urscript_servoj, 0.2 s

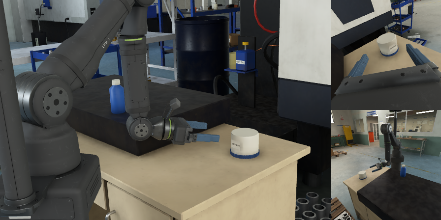R joints 36 60 119 -142 78 0, 346 -398 90, 28 -94 -20, -96 -28 -1, 110. Camera -909 -367 542, 95 8 -29, 7 -100 -5
servoj([0.6197, 1.0502, 2.0790, -2.4772, 1.3580, 0.0008])
rq_move(0)

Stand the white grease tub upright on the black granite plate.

servoj([0.6495, 1.0784, 2.0354, -2.5003, 1.3384, -0.0132])
